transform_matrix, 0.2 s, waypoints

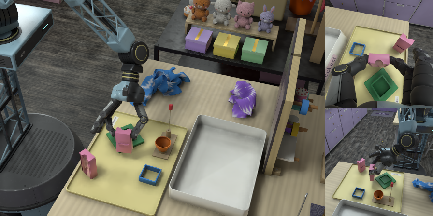R 671 -298 915, 6 -68 -73, -99 -10 1, 48, tips 0 -37 176, 30 99 175, 0 34 178, -30 99 175. Base. Camera 1040 -1297 2029, -17 71 -69, 97 25 2
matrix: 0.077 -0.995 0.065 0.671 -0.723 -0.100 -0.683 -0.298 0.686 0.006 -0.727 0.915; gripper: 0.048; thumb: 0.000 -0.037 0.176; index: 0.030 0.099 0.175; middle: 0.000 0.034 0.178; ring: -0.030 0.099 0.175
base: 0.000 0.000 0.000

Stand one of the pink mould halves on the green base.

matrix: 0.191 -0.967 0.169 0.665 -0.708 -0.255 -0.658 -0.281 0.680 0.006 -0.733 0.918; gripper: 0.034; thumb: 0.000 -0.023 0.173; middle: 0.000 0.011 0.171
